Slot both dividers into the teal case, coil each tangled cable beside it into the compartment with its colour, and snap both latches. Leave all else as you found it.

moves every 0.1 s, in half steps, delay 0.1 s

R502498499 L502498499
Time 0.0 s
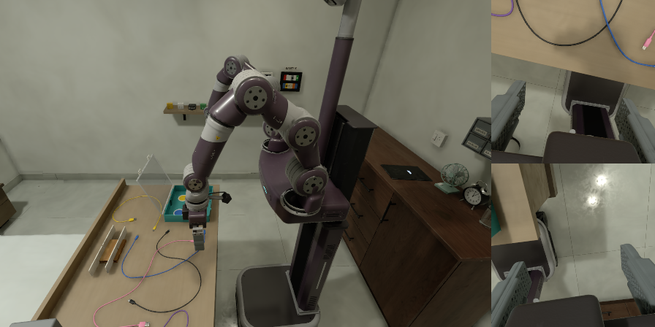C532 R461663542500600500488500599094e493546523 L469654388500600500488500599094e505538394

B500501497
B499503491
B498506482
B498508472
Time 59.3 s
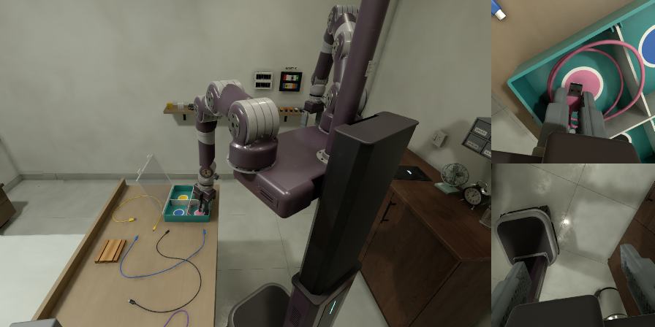C532 R585617535500600500581500559094e584500498 L456696462486599501426489567014e470570455

L503506477488602495500
L504504491492602498500
L502504496495596499500
L500504500497564499500
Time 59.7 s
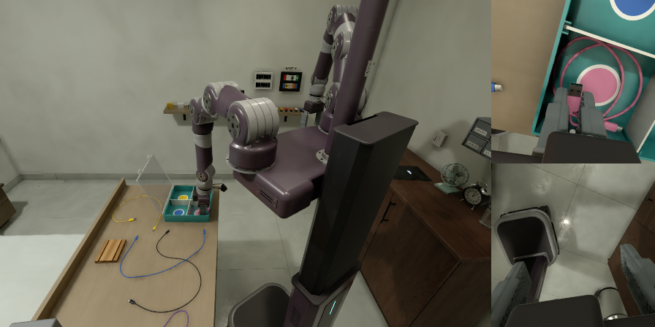C532 R585617535500600500581500559094e584500498 L457697459489599502494498600014e467571453

L499506498
L496504498503466501500
L494500497505418501500
L494498497508400502500
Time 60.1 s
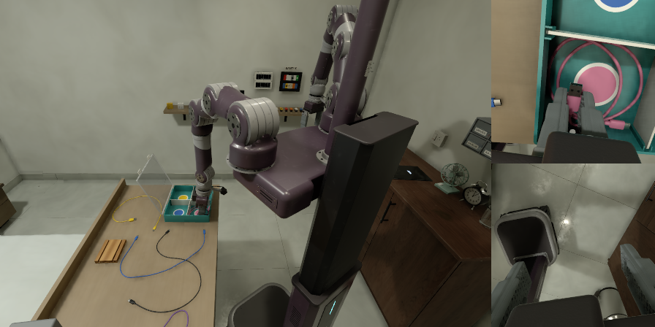C532 R585617535500600500581500559094e584500498 L456699459489599502493497600014e466572452

L496498498508400502500
L498498497506412503500
L498498497506428503500
L499498498505460501500
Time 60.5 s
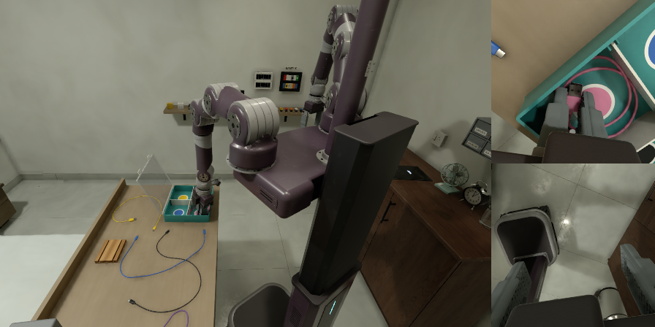C532 R585617535500600500581500559094e584500498 L455699458487599498430492571014e467572453

L501498497502488499500
L501498497500498500500
hold
hold
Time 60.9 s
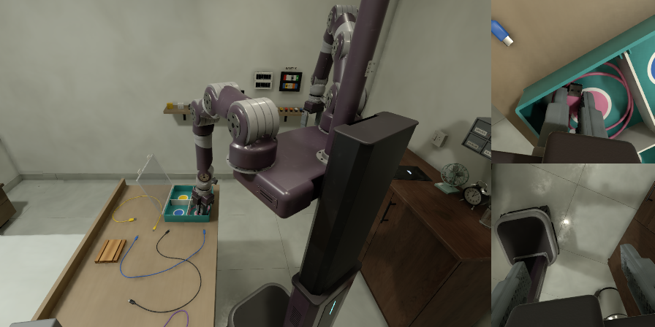C532 R585617535500600500581500559094e584500498 L455698458487599498422491561014e467572453

L499498498500502500510
L499498498500502500509
L501500497500500500500
hold
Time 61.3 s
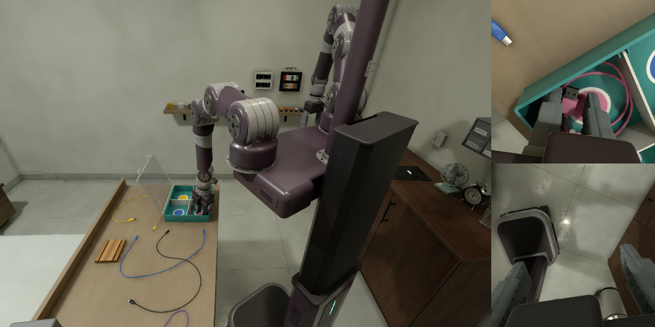C532 R585617535500600500581500559094e584500498 L455698459487599498422491562023e467572453

L501494497
L501476497
L501456497
L501444495499494498500
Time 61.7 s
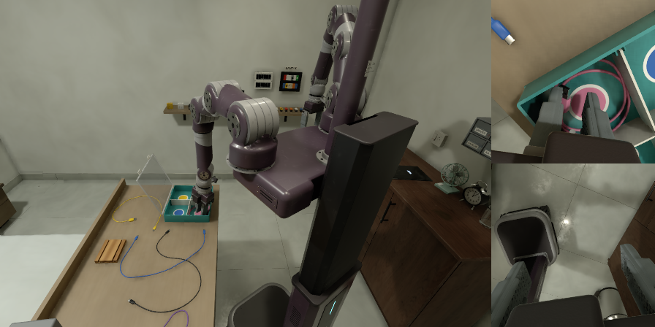C532 R585617535500600500581500559094e584500498 L455695459487599498422491562023e467570453

L502440492499482498500
L504448484501448502500
L505458476500414504500
L505464474501398506500
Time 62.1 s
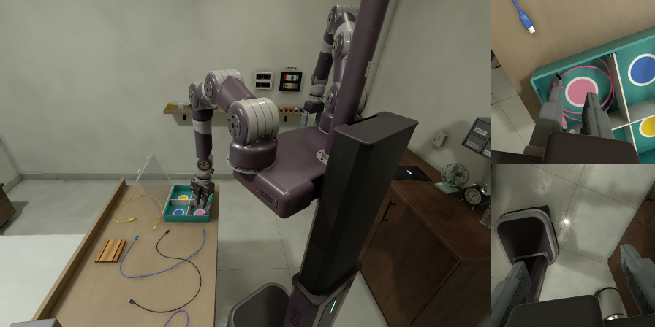C532 R585617535500600500581500559094e584500498 L456683457487599495408490538023e467558454

L506468471502394508500
L508470470502394508500
L507472473502396508500
L505476474502396511500
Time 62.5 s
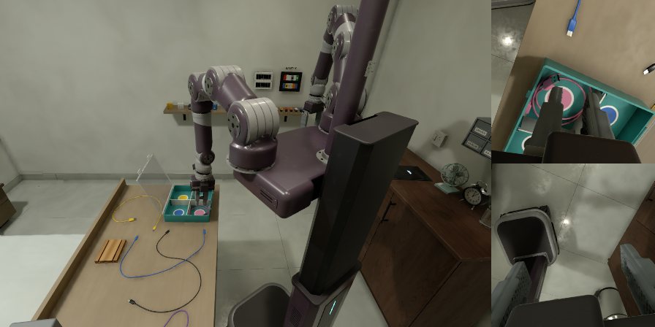C532 R585617535500600500581500559094e584500498 L457676451490599486415484450023e466550454

L507482473502398511500
L507486473502396511500
L507492473499396510500
L505496474499396510500
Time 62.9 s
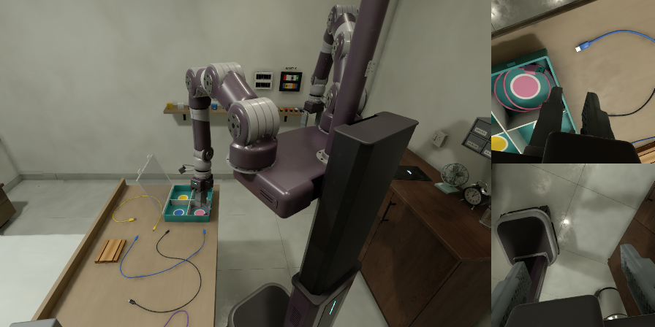C532 R585617535500600500581500559094e584500498 L458673447494598482468481407023e465547453

L506500475497396511500
L506506475497398511500
L508510474496398509500
L506512475494398510500
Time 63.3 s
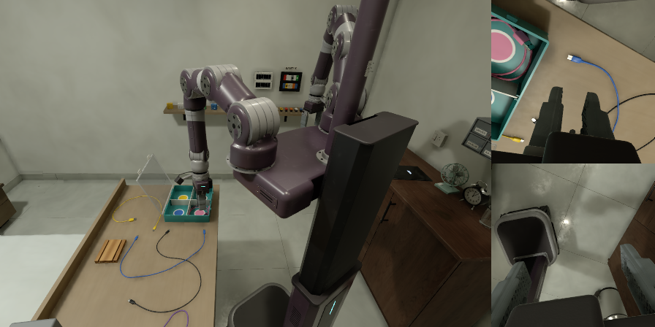C532 R585617535500600500581500559094e584500498 L460674442503598478546480413023e462548451

L506514475493396511500
L505514476492396510500
L506514478492400510500
L507520480494410510500
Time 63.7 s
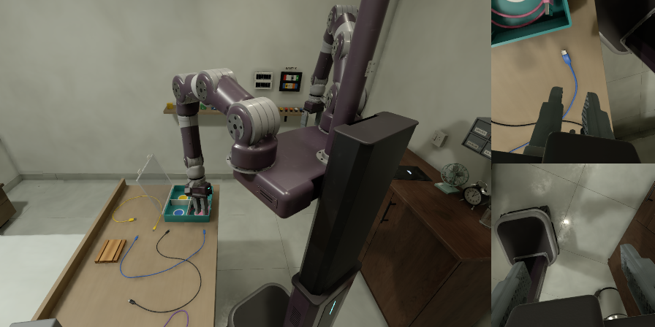C532 R585617535500600500581500559094e584500498 L461677437514597479597483484023e455552447

L504530484500426512500
L503548489512458516500
L501564495521486520500
L499560498522498522500e514558485
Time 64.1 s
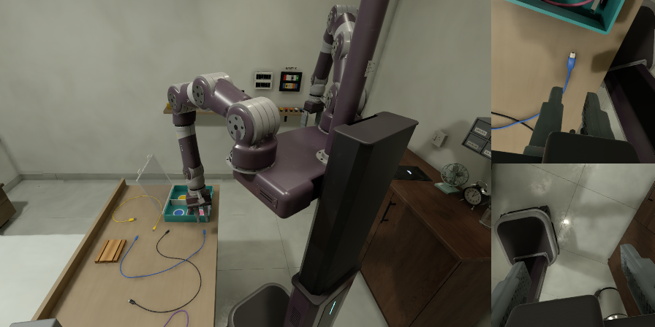C532 R585617535500600500581500559094e584500498 L462686435511599489598492519023e453558444

L499546498520502518500
L500524500
L500506500505502504500
hold
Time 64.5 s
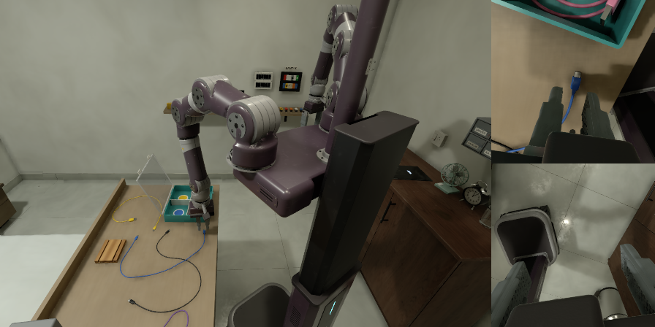C532 R585617535500600500581500559094e584500499 L462695435500600500598500519023e455568442

L502500499
L502502499500502500507
L502510499
L502520499
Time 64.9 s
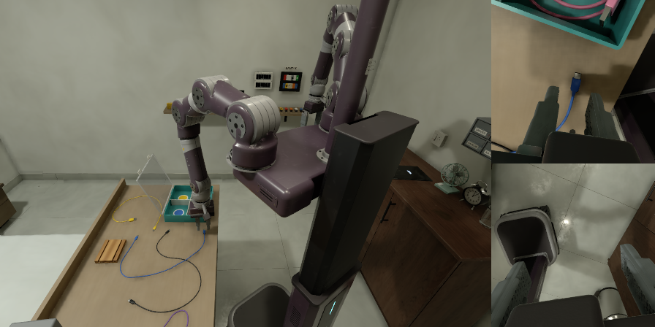C532 R585617535500600500581500559094e584499498 L462695435500600500598500518030e455569442

L500524500
L501524502
L501522502
L500520500
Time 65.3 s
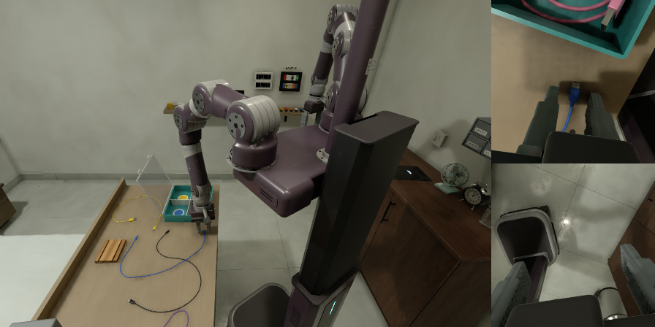C532 R585617535500600500581500559094e584499498 L462701435500600500598500518030e456574442

hold
hold
hold
L502500499502500499470
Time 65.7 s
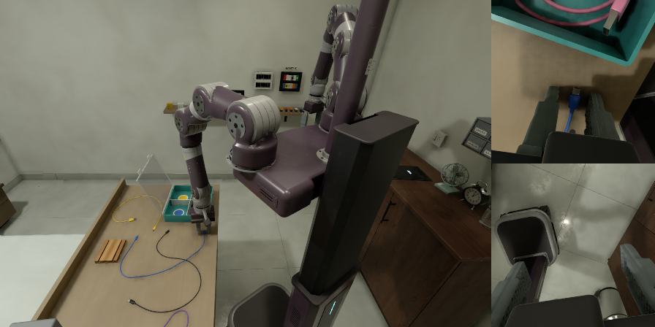C532 R585617535500600500581500559094e584499498 L462703435500600500598500518030e457576441

hold
L499498498500500500500
L499498498
hold
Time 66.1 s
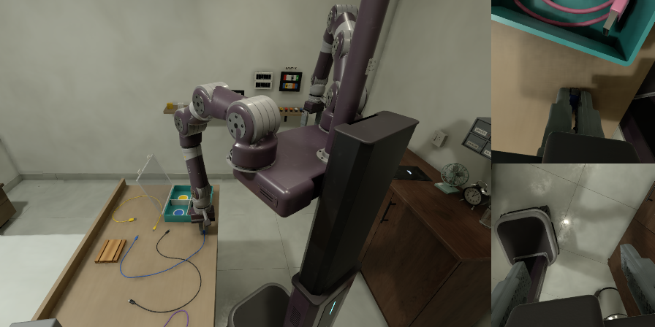C532 R585617535500600500581500559094e584499498 L462703436500600500598500518009e457576441

hold
L501474497500498500500
L495446496497492499500
L480422489497462502500
L464402482496430505500
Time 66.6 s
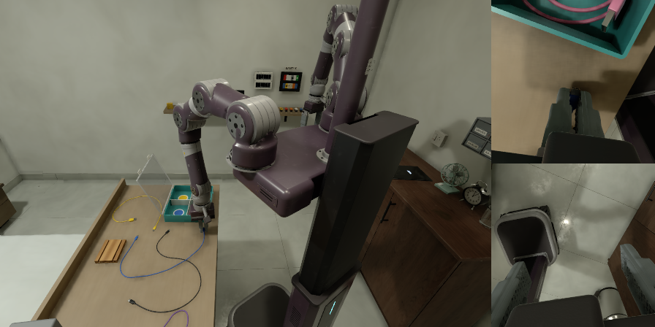C532 R585617535500600500581500559094e584499498 L462697435500600500598500521009e456571442

L454392476496410509500
L450392474497402511500
L449392472501396513500
L449392472504396514500
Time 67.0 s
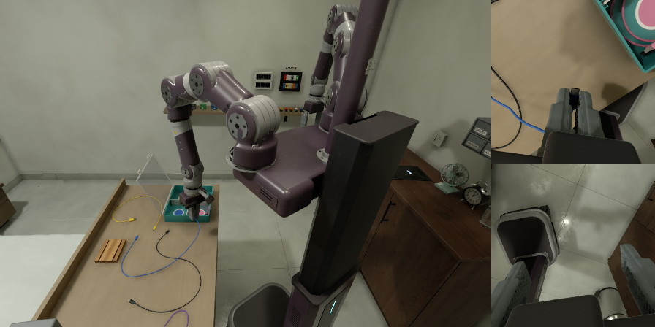C532 R585617535500600500581500559094e584500499 L451672430494600496559506580009e449542435

L449390472506396518500
L449390472509396520500
L449392472514396520500
L447390473518396522500
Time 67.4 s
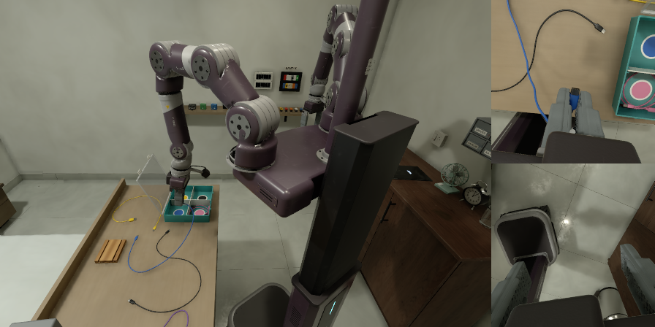C532 R585617535500600500581500559094e584500499 L441651425486599495494504600009e450524428

L447392473520398523500
L445394474524398525500
L440396477530400527500
L434396478535400528500
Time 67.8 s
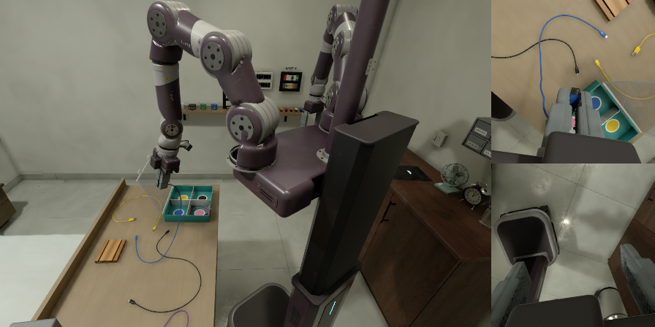C532 R585617534500600500581500559094e584500499 L429627420473596495427483566009e457504416

L432398479538402526500
L431398478544402528500
L435394476547402528500
L443392473548406527500
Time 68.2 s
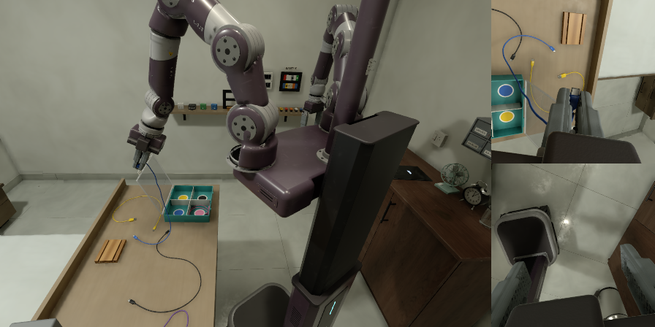C532 R585617535500600500581500559094e584500499 L415604415456590496410456491009e468490406

L451388471554410529500
L460388470558414528500
L472390472559418526500
L484398477560422523500
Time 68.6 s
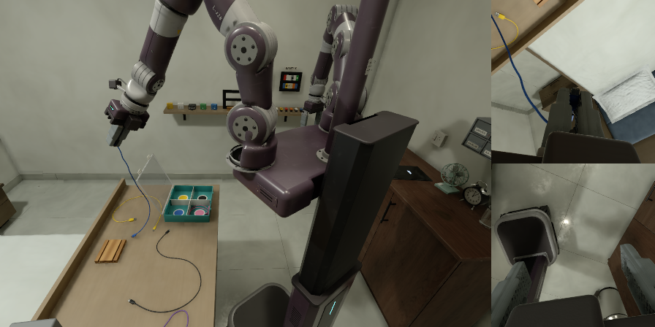C532 R584617535500600500581500559094e584500499 L404580409441580496452461421009e481481397

L491412484564426518500
L497428490565432516500
L499434494566434515500
Re499500498 L500434496568436514500e540484488
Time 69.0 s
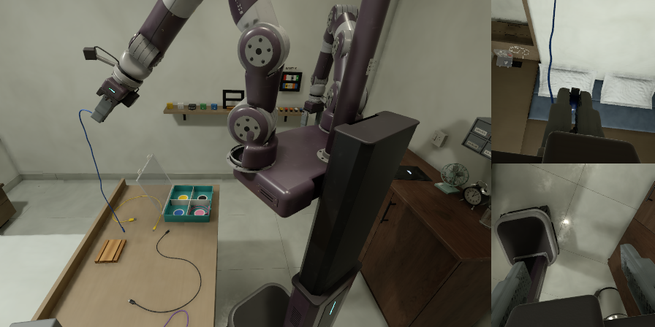C532 R585617534500600500581500559094e584500499 L402561406431572496508503400009e494477393

L501434497569438511500
L501434502572442512500
L502434524575450509500
L506434550576458507500
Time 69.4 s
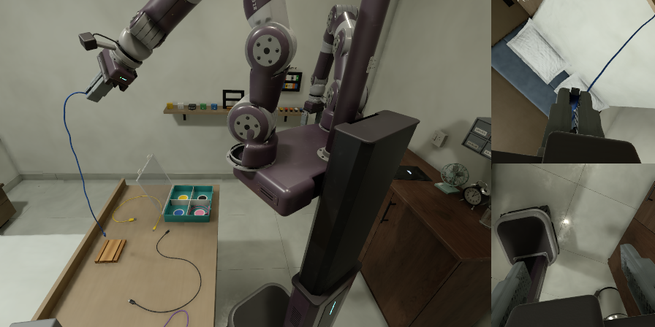C532 R585617534500600500581500559094e584500499 L402546406425566499548554431009e504474390

L511434570573470506500
L515434586572480504500
L521434592570488501500
L525436594566492498500
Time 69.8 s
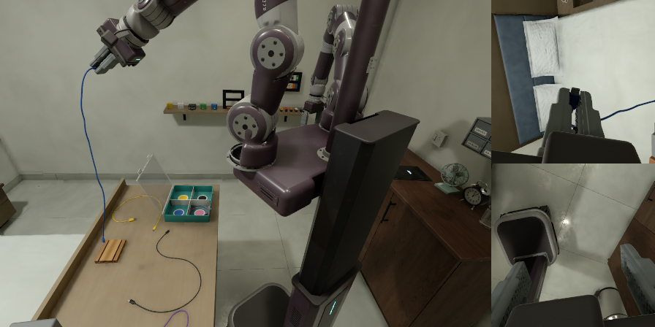C532 R585617534500600500581500559094e584500498 L404531420420558515556581484009e510474387

L530450591557498495500
L535466591551502489500
L540482588542506485500
L545496589534508483500
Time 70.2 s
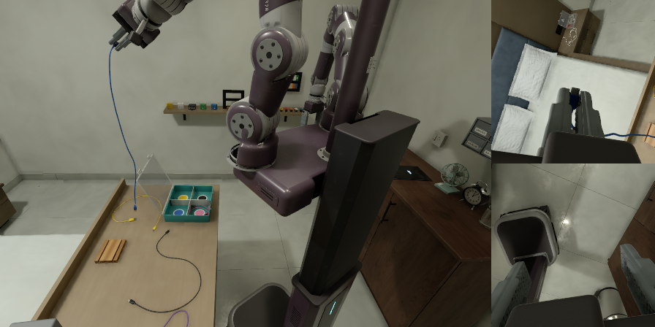C532 R585617534500600500581500559094e584500498 L410520440421550536559577524009e513474385

L551502588528510484500
L555504586523514484500
L562504582518518487500
L564504578513520490500
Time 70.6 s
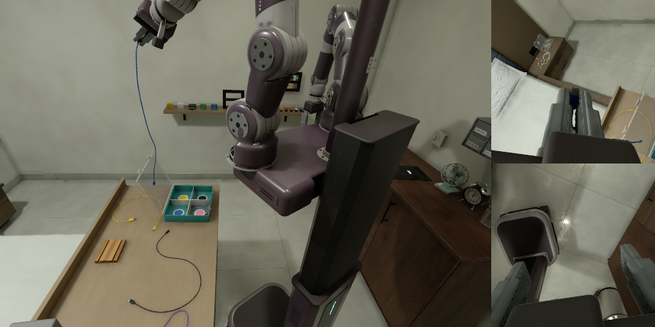C532 R585617535500600500581500559094e584500498 L420519459430549551569562536009e511474385

L560502567508520493500
L550502554502518496500
L532504530
L512504509500506500500
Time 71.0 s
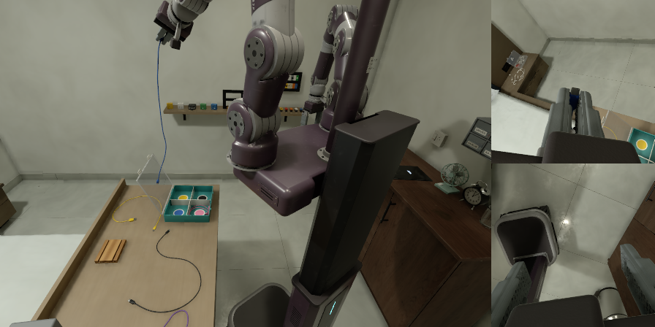C532 R585617535500600500581500559094e584500498 L431519474439549563577556531009e509474386

hold
hold
hold
hold
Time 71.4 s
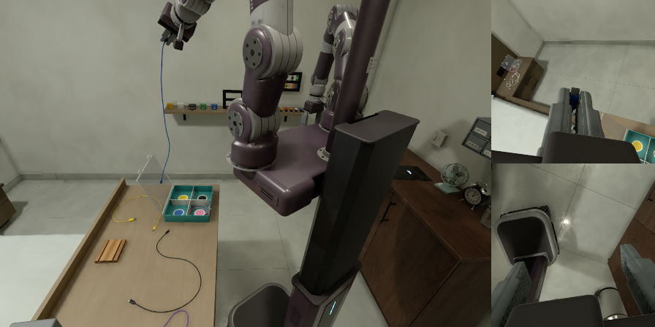C532 R585617535500600500581500559094e584500498 L433520476441549565578555529009e509474386

L501498497
hold
hold
hold
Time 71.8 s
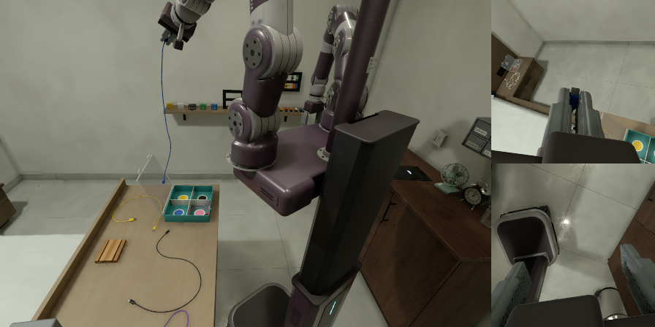C532 R585617535500600500581500559094e584500498 L433520476441549565578556529009e509474386

hold
hold
hold
hold
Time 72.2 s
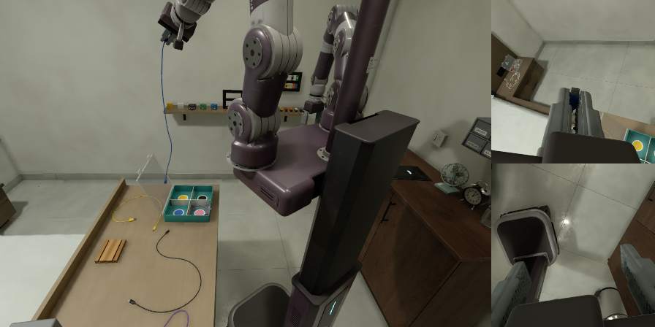C532 R585617535500600500581500559094e584500498 L433520476441549565578556529009e509474386

hold
hold
hold
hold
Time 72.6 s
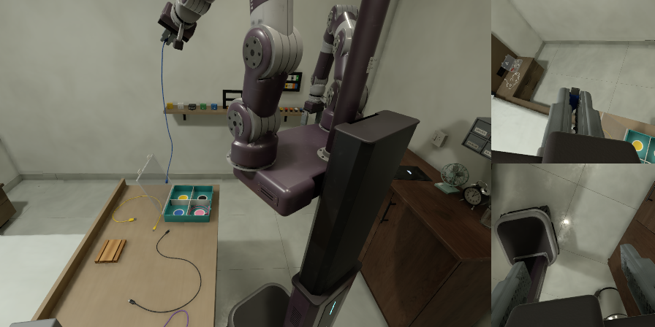C532 R585617535500600500581500559094e584500498 L433520476441549565578556529009e509474386

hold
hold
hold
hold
